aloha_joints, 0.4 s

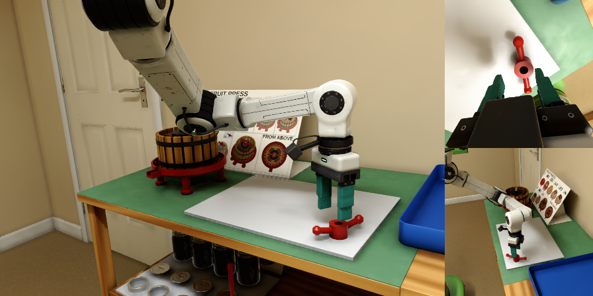R joints -29 51 94 110 -52 -99 -47, 627 -220 69, 0 1 -100, -52 -85 0, 56. Torso joints 461. Base. Camera -77 -497 391, 76 60 -24, 61 -79 -7
[-0.513, 0.885, 1.645, 1.912, -0.900, -1.736, -0.819, 0.59, 0.461, 0.000, 0.000, 0.000]

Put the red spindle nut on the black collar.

[-0.486, 0.871, 1.636, 1.901, -0.884, -1.733, -0.839, 0.59, 0.461, 0.000, 0.000, 0.000]
